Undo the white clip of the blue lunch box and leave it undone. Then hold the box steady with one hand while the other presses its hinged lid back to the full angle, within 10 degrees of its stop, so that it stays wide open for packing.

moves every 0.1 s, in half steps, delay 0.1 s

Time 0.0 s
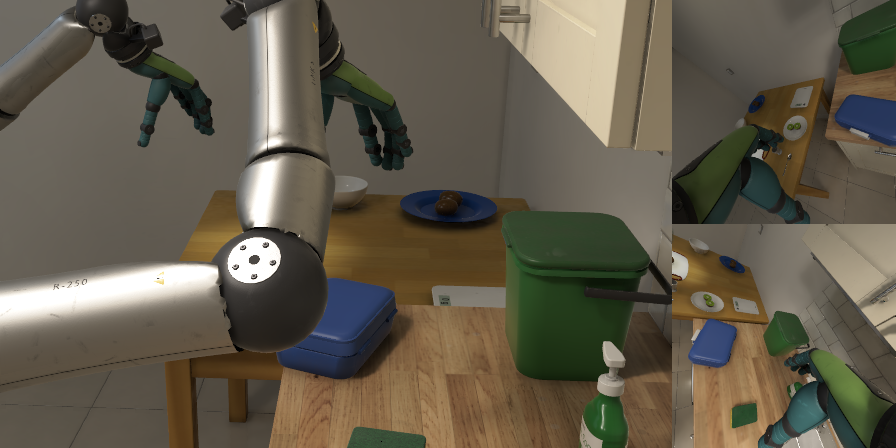C520 R505571496500600500574499568096t515488623i521606624m504606625r487607622l472604602e489570408 L439587593500600500427500432096t515512623i521394624m504394625r487393622l472396602e352589587

hold
Rm500498500
Ri498500500m500481499r500489501l500498501
Ri496500500m500456485r500458494l502476507
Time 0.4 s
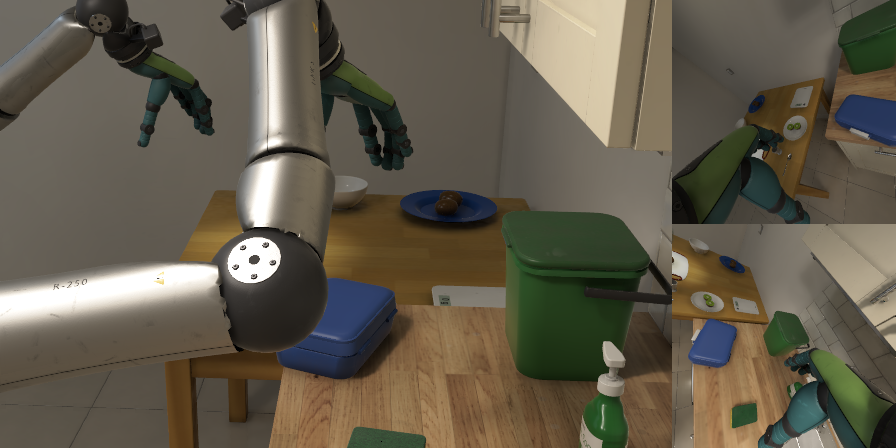C520 R505571496500600500574499568096t515488623i521606624m504605625r487606622l472604602e489570408 L439587593500600500427500432096t515512623i521394624m504394625r487393622l472396602e352589587

Ri495500500m502444462r502436467l506446496
Rm502458456r503448447l507438468
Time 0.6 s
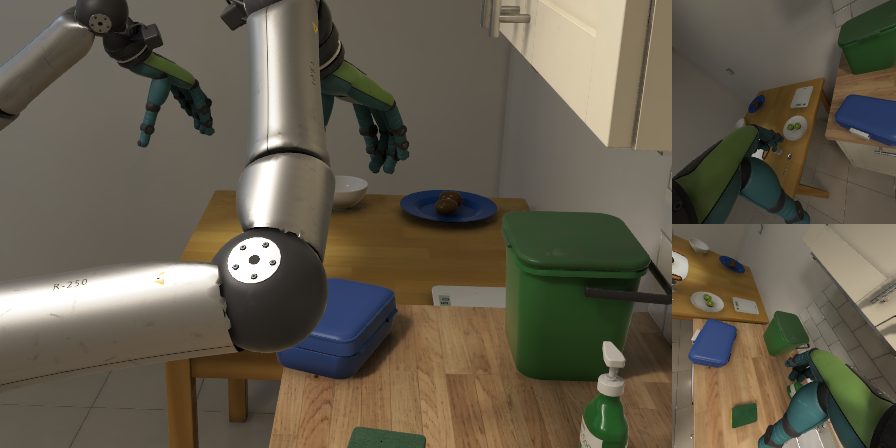C520 R505571496500600500574499568086t515488623i518605624m504573618r487578620l473590608e489570408 L439587593500600500427500432096t515512623i521394624m504394625r487393622l472396602e352589587

Ri498500500m502481468r502475456l504462454
Rr501496479l502488462
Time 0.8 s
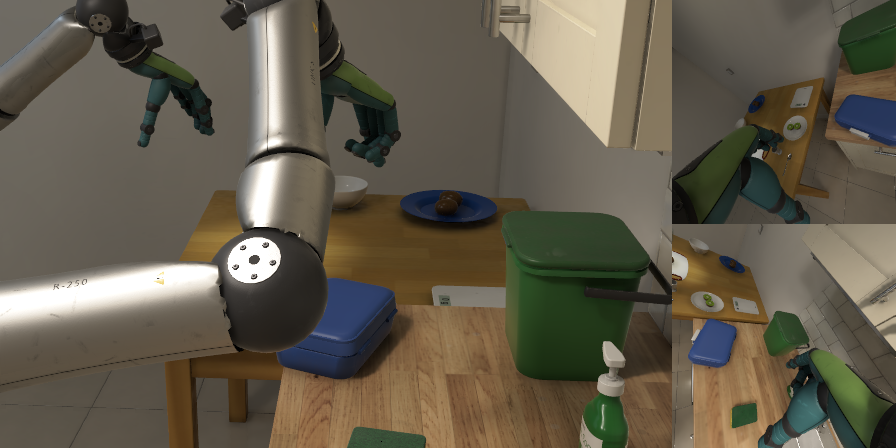C520 R505571496500600500574499568072t515488623i516604624m506545585r490540581l478542587e489570408 L439587593500600500427500432096t515512623i521394624m504394625r487393622l472396602e352589587

Rm500499494l500500484
Ri500499500m500500495r500501495l501500494 Lr500501500
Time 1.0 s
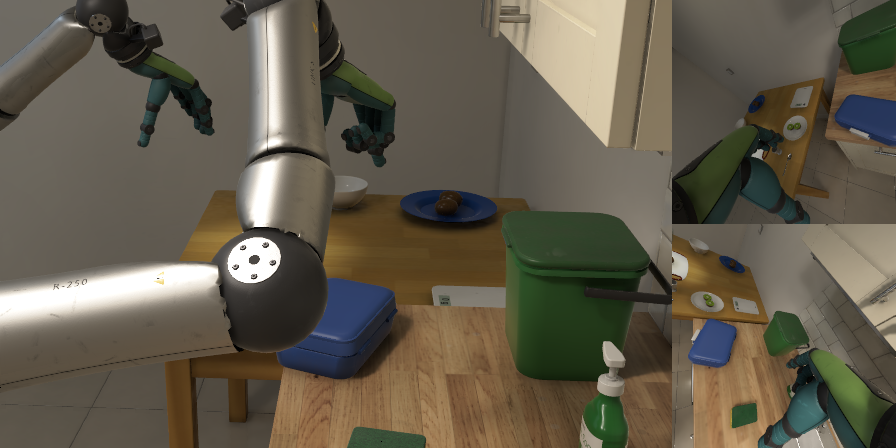C520 R505571496501600500574499568072t515488623i516605624m506543578r490539571l479539562e489570408 L439587593500600500427500432096t515512623i521394624m504394625r487393622l472396602e352589587

R494506506502500498500t500506501i499494501 L506504498500504498500t500494501i500506501m500506500r500506500l500504502
R482516516504502496500t500511501i499489501 L516510494500510496500t500492501i500509501r500507500l500505503
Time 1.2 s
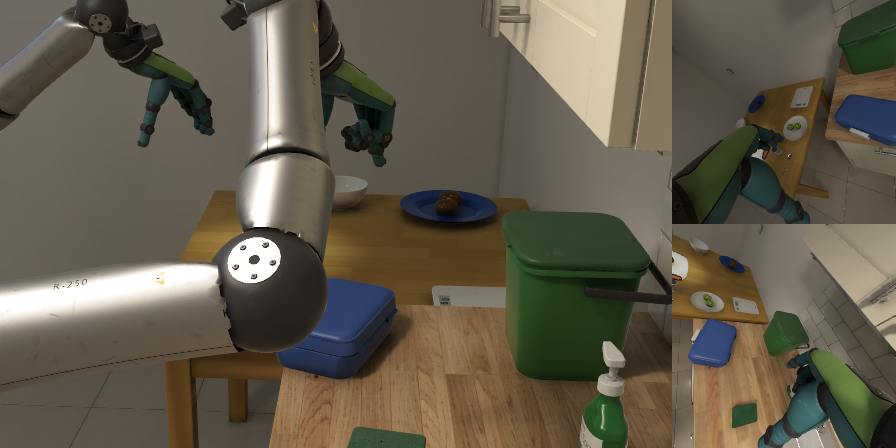C520 R505571496501600501574499568071t515488623i516604624m506543575r490539568l479539560e489570408 L439587593501600500427501432096t515512623i521395624m504394625r487394622l472396602e352589587

R470530528504504492500t500512501i500485501 L528518490500518494500t500488503i500507502r500506500
R458540540508506488500t500513500i500486500 L538524486500524492500t500497500i500502500r500502500l500498499
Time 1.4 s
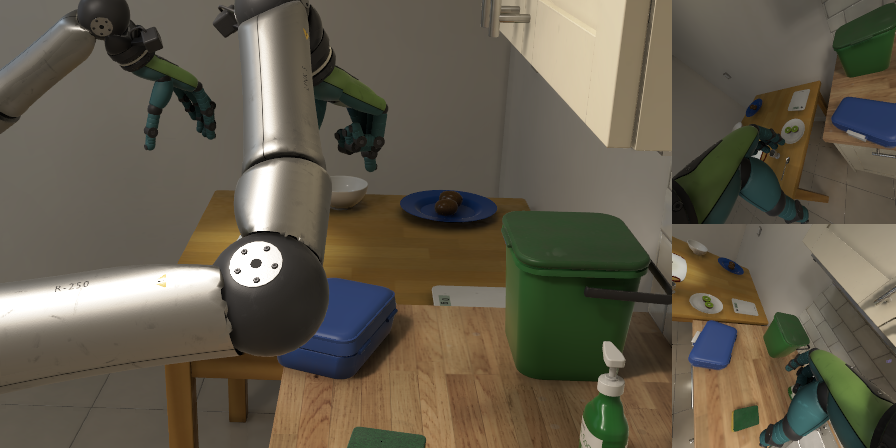C520 R503573498503600502574496567059t515496624i515596625m506543574r490540567l479539559e489571408 L441589592502600500423502436090t515505624i521402625m504399625r487399622l472399604e352590587

R450550548510508484500t500513500i500487500 L546530482500528488500t500498500i500502500m500505500r500504500l500501501
R444558552510510482500t500513500i500488500 L552536478500532486500t500491500i500505500m500503500l501504502
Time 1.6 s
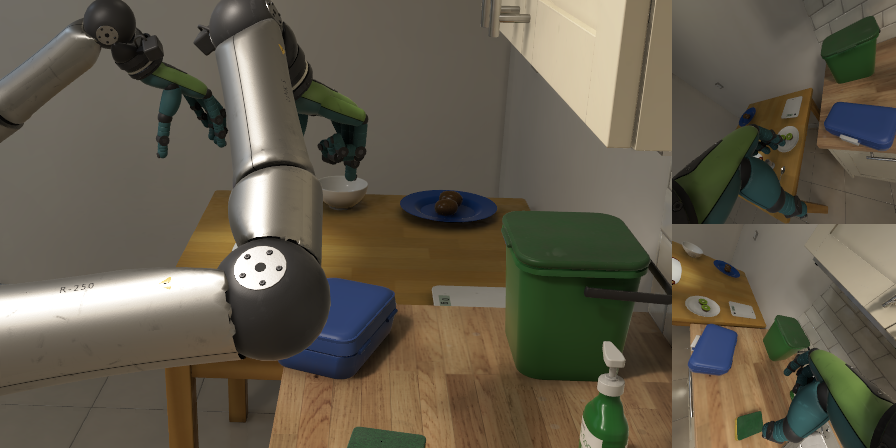C520 R497579505510599506576488564044t515505624i515585625m506543574r490540566l479539559e489574412 L447592590507600500416506446085t515502625i521403626m504401625r488401622l472399604e353594586

R442562556512508482500t500513500i500487500 L556538478500536486500t500476501i500512501m500507500
R444564556512508484500t500512500i500488500 L554538480502536486500t500499500i500499500m500501500l500502501
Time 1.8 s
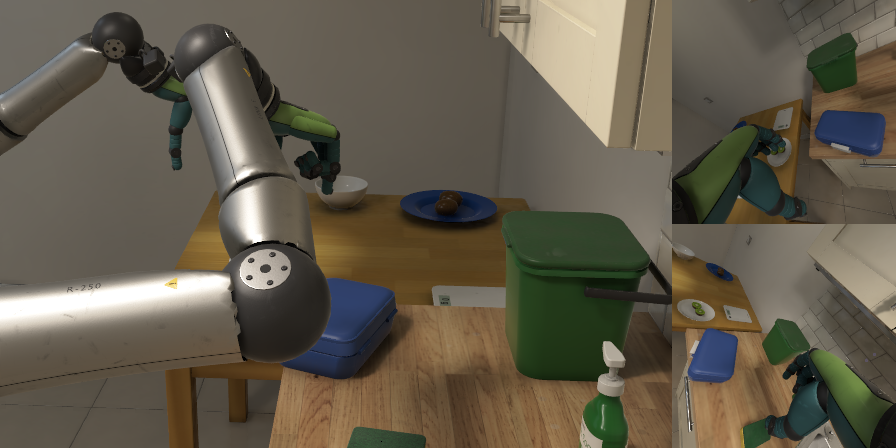C520 R490586511518598510577480560032t515513624i515577625m506543574r490540566l479539559e489577416 L454597587512599499410510458072t515493626i521408626m504404625r488404622l472403606e355597585

R446568554510510484500t500510500i500490500e494522554 L554540480502536486500t500508499i500497499m500501500l500501500
R446568554510510482500t500509500i500495500e492520560 L554540480500534486500
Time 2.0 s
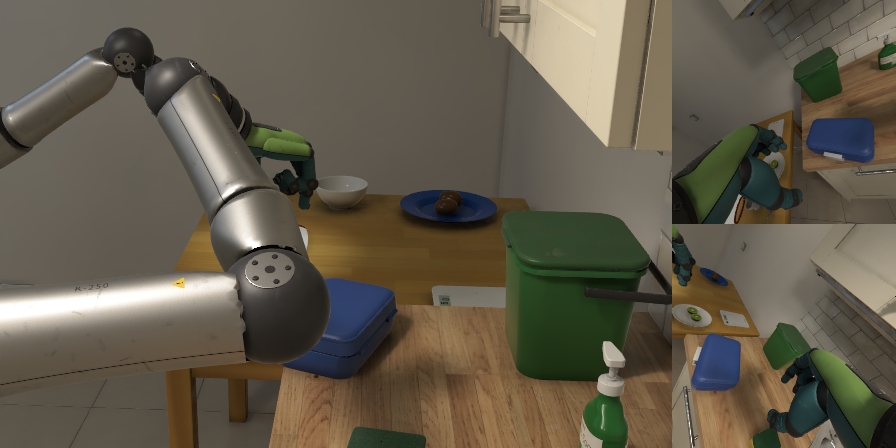C520 R484594517524596513578473557022t515520624i515571625m506543574r490540566l479539559e489579423 L460601585517599498405515472074t515495626i521406626m504405625r488404622l472404606e356601585

R448570552512508482500t500499500i500498500e488528564 L552540480500534486500t500507499
R450572552512508482500t500508498i501489497m500500499r500501498l500500499 L552542480500536484500i500499500
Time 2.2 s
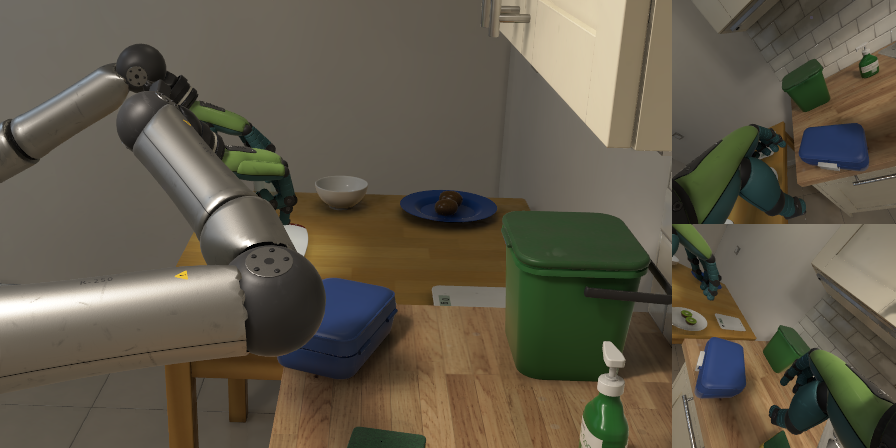C520 R480599522530594516578467554018t515523624i515569625m506543574r490540566l479539559e488581426 L465604583520598496404519481080t515500625i521405625m504405625r488404622l473406608e358603584

R454576550510508482500t500501500i500498500m500500501r500500499l500500501 L550544480500534484500
R456580550512508482500t500507499i500495499m500501500l500501500 L550548480500534486500
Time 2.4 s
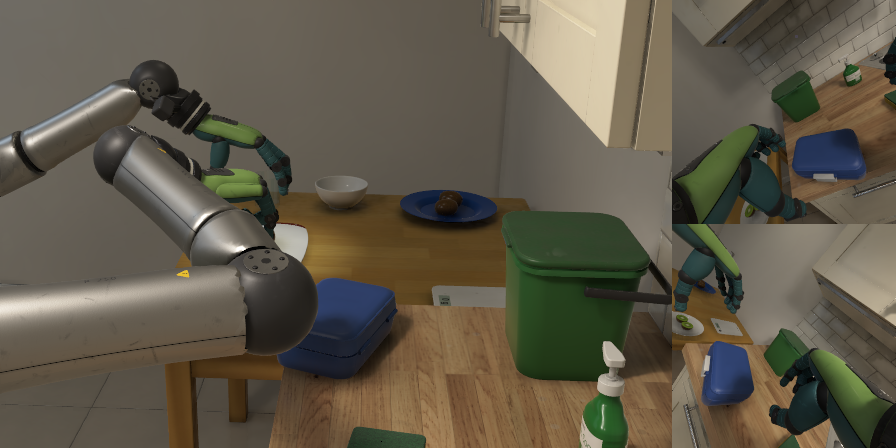C520 R475607528537591519577459549014t515525624i516564624m506543573r490540566l479539559e486584434 L471609581525597493403524495081t515501625i521405625m504405625r488404622l473407608e360606583

R460582546512510482500t501516496i502487496m500500498r500500498l500501498e470542568 L548548480500536486500
R464584544510510482500t500501500i500499500m500501500r500500501l501500500e466542566 L546548482500536486500
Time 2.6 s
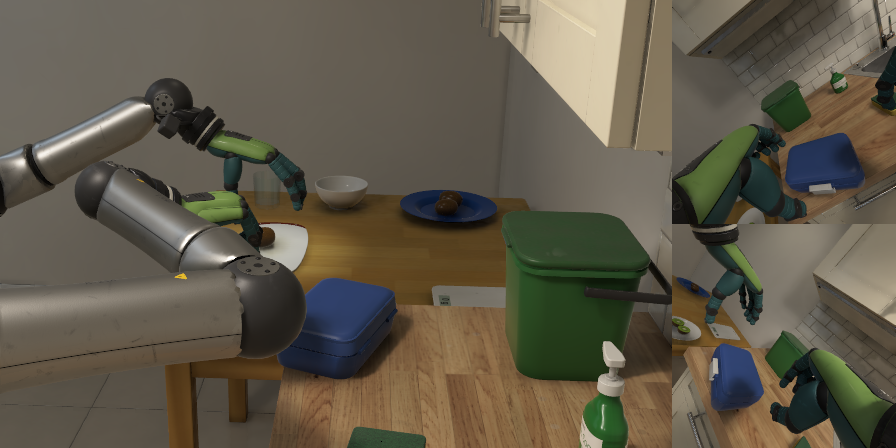C520 R471616533543587522575452545011t515527624i516564624m506543574r490540566l479539559e483590441 L477614579528595490405529507082t515501625i521404626m504405625r488404622l473407608e363610581

R468588542512508482500t500496502i499506502m500500501r500500501l500499501e462550560 L544552482500534486500
R474590538512508482500t499491503l500500501e460554554 L542554482502534486500
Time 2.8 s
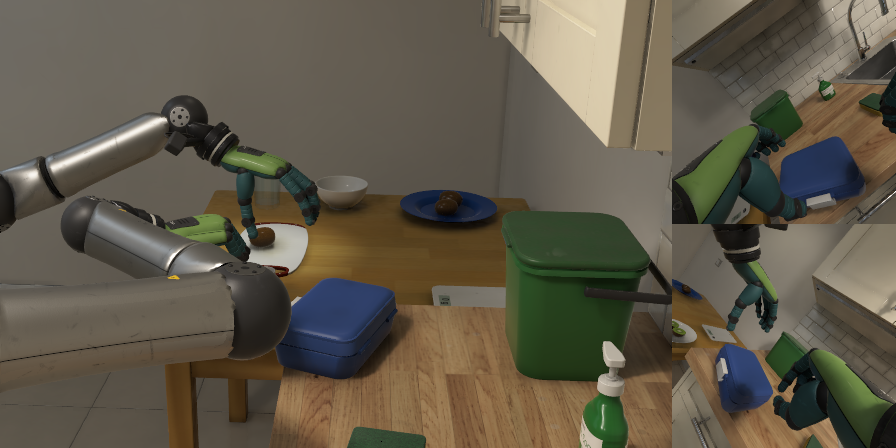C520 R466628540552582524572443539007t515531623i516561624m506544573r490540566l479539559e477597452 L483621576532593484409535524082t515501625i521404626m504405625r488404622l473407608e370615577

R482588530510508484500i499506501l500500501e460554546 L538552484502534486500
R488586524510508486500e462552536 L532552486500530488500
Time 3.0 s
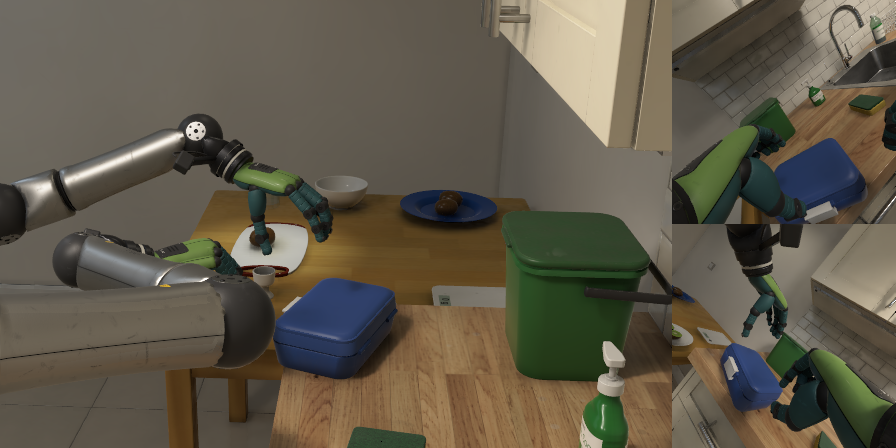C520 R465636542557578525570438535013t515527625i515566625m506544574r490540566l479539559e475600455 L487625575534592482414539533082t515501625i521404626m504405625r488404622l473407608e372616575

R496572518508506488500e468544526 L524546488500524490500
R498558512506506490500e474536518 L516536492502520492500
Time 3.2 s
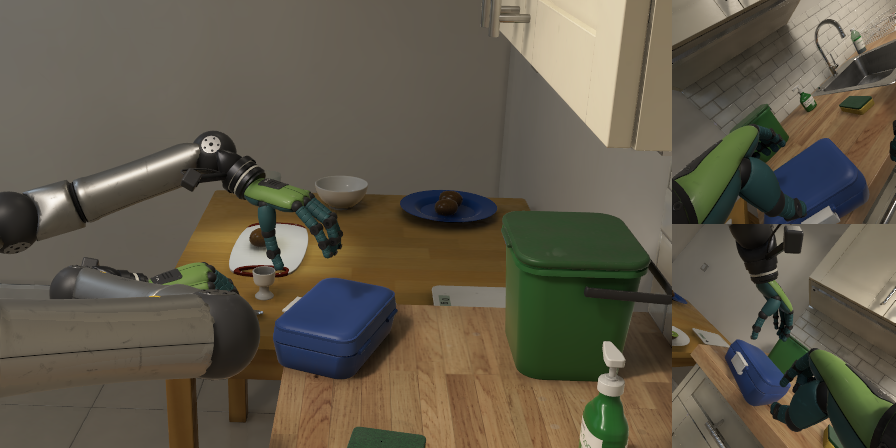C520 R464645545561574526568433531014t515527625i515567625m506544574r490540566l479539560e471606459 L490631573536591477419542542082t515501625i521404626m504405625r488404622l473407608e377619572

R502544506506504492500e482532510 L510528494502516494500
R502530502504502494500e488528500 L506520496500512496500
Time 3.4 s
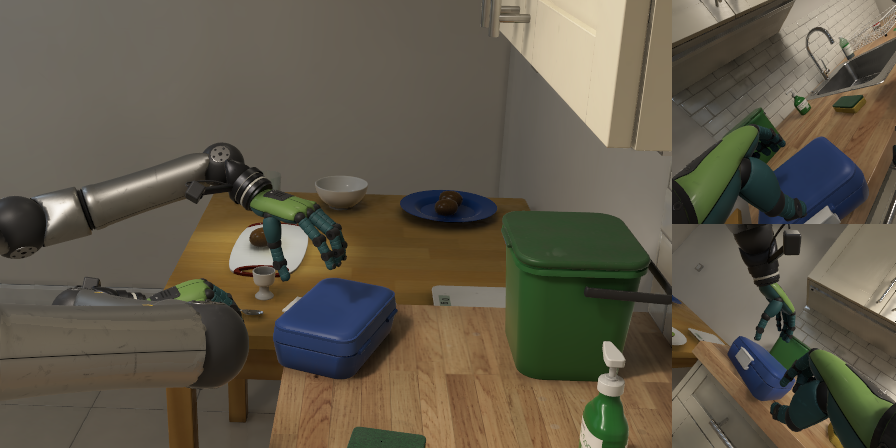C520 R464650546565572526566430528014t515526625i515567625m506544574r490540566l479539560e468610461 L491635572537590476424544548082t515501625i521404626m504405625r488404622l473407608e380619569

R502520500e492526496 L504512498500506498500
R502510502502502498500e494522494 L502506500500504498500
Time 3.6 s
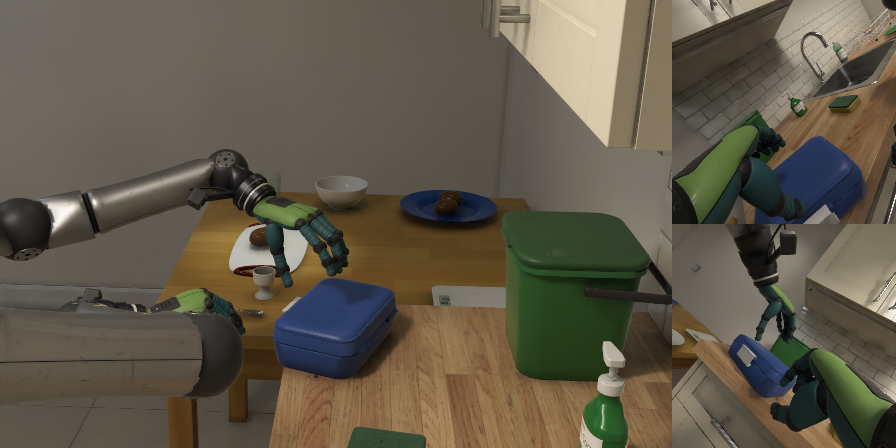C520 R464653546566570527565428527014t515526625i515567625m506544574r490540566l479539560e466613462 L492637572537589474426545551082t515501625i521404626m504405625r488404622l473407608e382620568

Re496514496
hold
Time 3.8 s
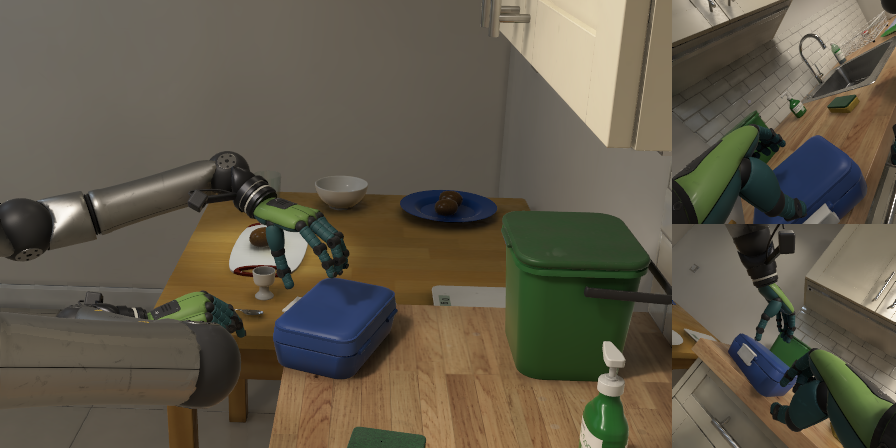C520 R465654546567569527564428525014t515526625i515567625m506544574r490540566l479539560e465616461 L492637572537589473427546551082t515501625i521404626m504405625r488404622l473407608e383620567

hold
L512520496510500512500
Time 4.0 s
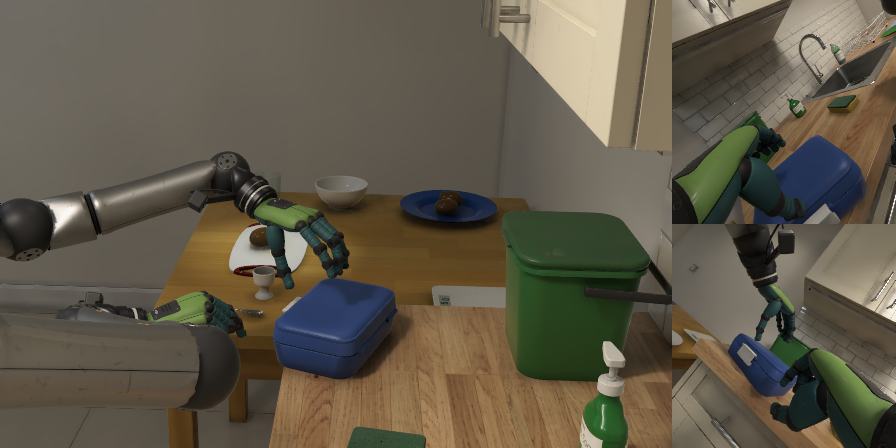C520 R465654546567569527564428525014t515526625i515567625m506544574r490540566l479539560e465617461 L492637572537589473427546551082t515501625i521404626m504405625r488404622l473407608e383620567

R502500500 L522540492518500524500
R506502502 L520544490520500528500
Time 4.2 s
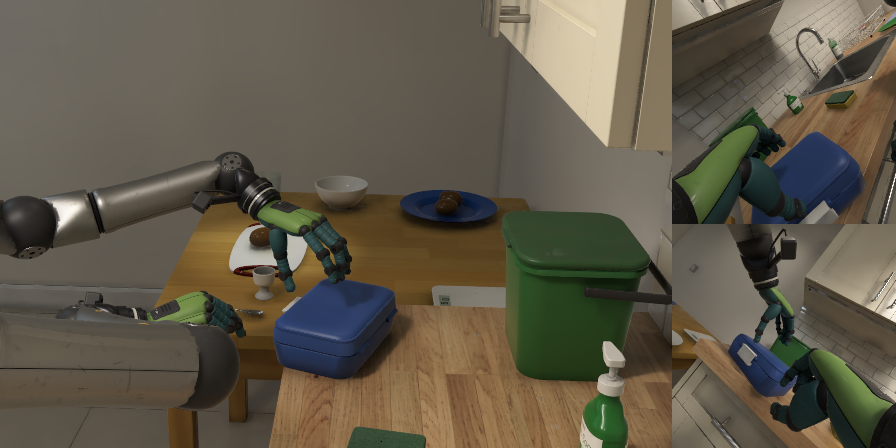C520 R465654546567569527564428526014t515526625i515567625m506544574r490540566l479539560e465617461 L494641571531592478425539553082t515501625i521404626m504405625r488404622l473407608e385618567

R508502502 L510536496518498524500
R506502502 L504524500
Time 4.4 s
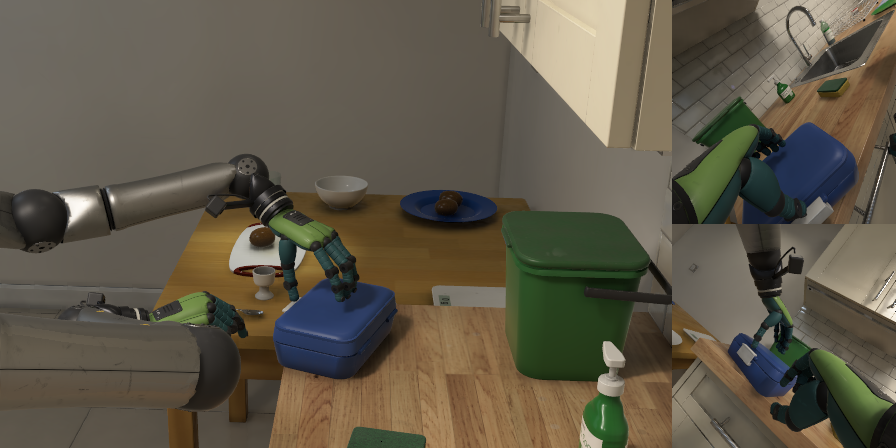C520 R465654547567569527564428525014t515526625i515567625m506544574r490540566l479539560e465617461 L495645571522596484421527556082t515501625i521404626m504405625r488404622l473407608e390615565

R508502502 L498516502500500500500
R508502504 L492516504496500492500
